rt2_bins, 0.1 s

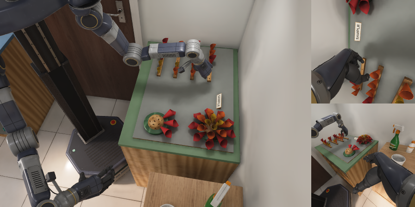R 501 -123 174, -55 42 -72, 52 85 10, 96, tips 15 -12 123, 21 106 124, 4 106 125, -13 107 122, -28 104 102. L 378 603 107, -49 36 -80, -87 -19 45, 25, tips 15 -19 124, 15 -75 125, 6 -43 74, -10 -40 66, -22 -40 59. Base. Camera 899 -103 1066, -45 34 -83, 65 76 -5

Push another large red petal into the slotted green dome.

0 128 128 128 128 128 128 0 128 128 128 128 128 128 128 128 128 128 128 128 128 128 128 122 142 126 136 121 118 189 128 128 128 128 128 128 128 128 128 128 128 128 128 128 128 128 128 128
